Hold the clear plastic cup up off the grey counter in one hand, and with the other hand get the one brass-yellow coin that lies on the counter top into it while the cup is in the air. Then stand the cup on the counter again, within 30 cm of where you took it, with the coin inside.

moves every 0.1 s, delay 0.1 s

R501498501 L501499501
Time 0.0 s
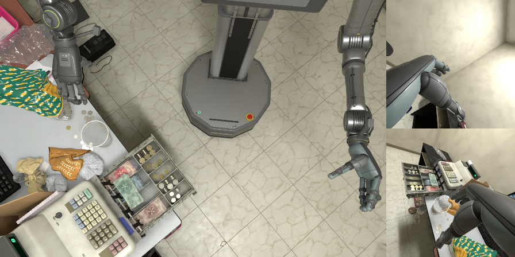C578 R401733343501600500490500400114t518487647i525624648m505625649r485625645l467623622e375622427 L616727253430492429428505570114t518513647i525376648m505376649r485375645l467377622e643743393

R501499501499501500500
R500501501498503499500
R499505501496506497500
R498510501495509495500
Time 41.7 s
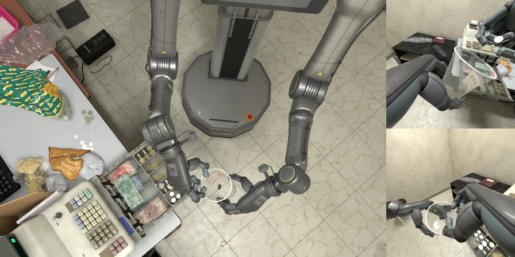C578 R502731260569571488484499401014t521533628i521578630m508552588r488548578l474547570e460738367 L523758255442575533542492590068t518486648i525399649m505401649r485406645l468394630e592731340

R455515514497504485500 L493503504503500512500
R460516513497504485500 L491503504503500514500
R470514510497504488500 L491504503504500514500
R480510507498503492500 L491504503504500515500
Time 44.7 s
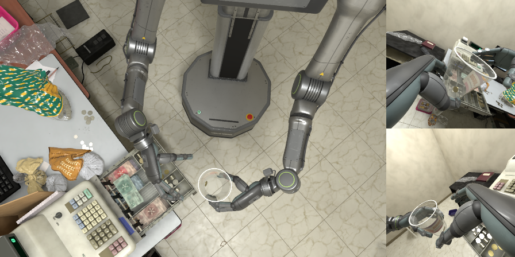C578 R489740263582553480476500403114t518487647i525624648m505624649r485625645l467623622e449740381 L514761257421548539544500590068t518486648i525399649m505401649r485406645l468394630e594731340

R539512492
R538510492
R535508493
R533505493
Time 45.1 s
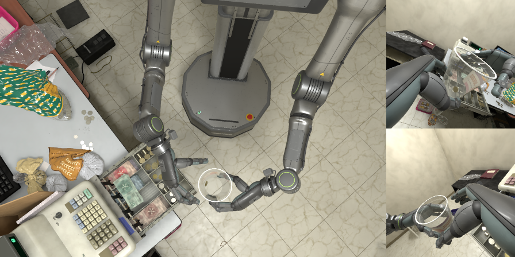C578 R503745260583553480477500403114t518487647i525624648m505624649r485625645l467623622e464742379 L515761257421547539544500590068t518486648i525399649m505401649r485406645l468394630e594731340

R529504494t500503501i500493501m500496500r500497500l500498501
R526503494t500504501i500492501m500494500r500495500l500496502
R520502496t500504501i500493500m500494500r500495500l500497501
R515500497t500505500i500498500m500495500r500495500
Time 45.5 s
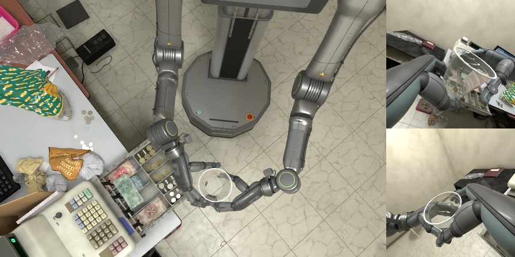C578 R512746258583553480477500403108t518491648i525616649m505619649r485620645l467619624e474743377 L515761257421547539544500590068t518486648i525399649m505401649r485406645l468394630e594731340

R509500499t500504500i500499500m500499500r500496500l500499501
Rt500508501i500496501m500498500r500497500l500498502
Rt500508502i500495501m500498501r500493500l500493504
Rt499500500i500501500m500499500r500499500l500498501
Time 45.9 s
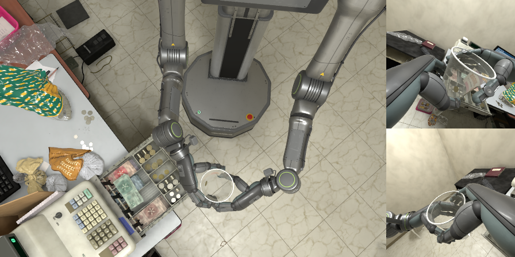C578 R514747257583553480477500403097t518499649i525613650m505616649r485615645l467616626e476743376 L515761257421547539544500590067t517486648i525399649m505401649r485406645l468394630e594731340

Rt499499499i500502500m500497500r500498500l500501499
Rm500495500r500497500l500501499
Rt500501499i500501500m500495500r500495500l500498501
Rt500503500i500501500m500495500r500495500l500496502
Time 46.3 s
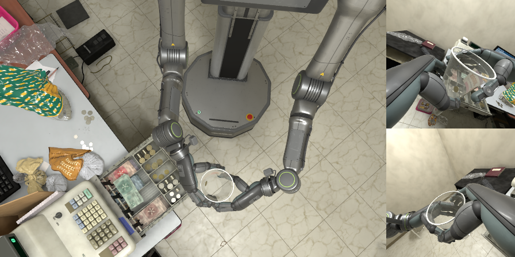C578 R514747257583553480477500403096t518499648i525615650m505611649r485612645l468611628e476743376 L515761257421547538544500590067t517486648i525399649m505401649r485406645l468394630e594731340

Rt500504500m500495500r500495500l500495502
Rt500505500i500501500m500495500r500495500
Rm500495500r500495500l500496501
Rt500504500i500501500m500499500r500494500l500496500 Lt502491499i499504500m500503500
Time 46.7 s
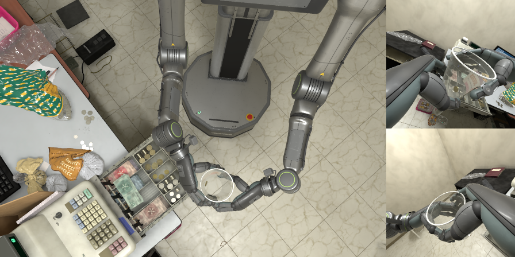C578 R514746257582553480476500403089t518504648i525617649m505606649r485608644l468606630e476743376 L515761257421547538544500590067t517486648i525400649m505402649r485406645l468394630e594731340

Rt500504500r500495500l500496500
Rt501500500r500501500l500499500
Rt500503500i500497500m500497500l500506499
Rt500507500i500495501m500496500
Rm500497500 Lt501496500i500502500m500501500l500499500
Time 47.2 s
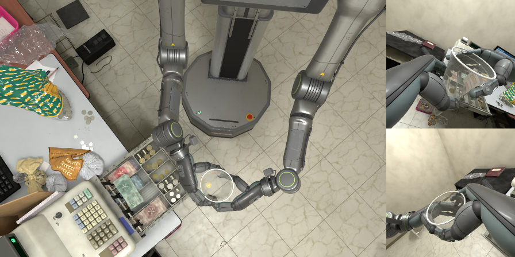C578 R514747257583553480477500403085t518507648i525615650m505606649r485606644l467608629e476743376 L515761257421547538544500590067t518486648i524399649m505402649r485406645l468394630e594731340

Rt500507500m500495499r500499500l500499500 Lt499500500i501500500m500501500l500499500
Rm500495500r500498500 Lt500501500i500499500m500499500r500499500
hold
Rt500507500i500498500 Lt500501500i500499500m500498500r500498500l500498499
Rr500501500 Lt500501500i500498500m500498500r500498500
Lt500505500i500495500m500495500r500494500l500494498
Lt501508500i500492500m500493500r500489500l499492497
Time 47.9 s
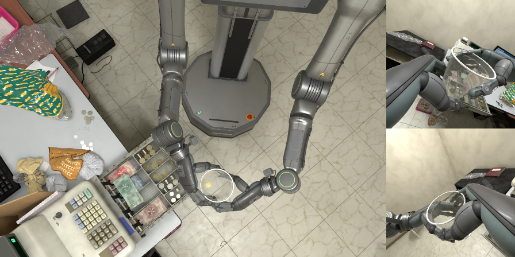C578 R514747257583553480477500403084t518508648i525613650m505606649r485605644l467607629e476743376 L515760257421547539544500590074t517489648i524396649m505398649r485403645l469395630e594731340

Li501494500r500489500l499492497
Li501498500l499495498
Li501501500r500498500l499496499
Li500502500l499498499
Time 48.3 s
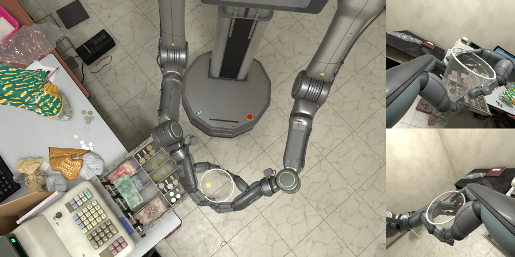C578 R514747257583553480477500403084t518507648i525613650m505606649r485605644l467607629e476743376 L515761257421547539544500590086t518496648i525391649m505393649r485392645l468389628e594731340

L502499501t500503500i500498500m500496500r500497500l499496499
L505499499t500507500i500494500m500493500r500493500l500494498
R498499503500501500500 L510499497t500510500i500491500m500490500r500490500l500493497
R492500505500502500500 L516499493t500510500i500490500m500490500r500490500l500493496
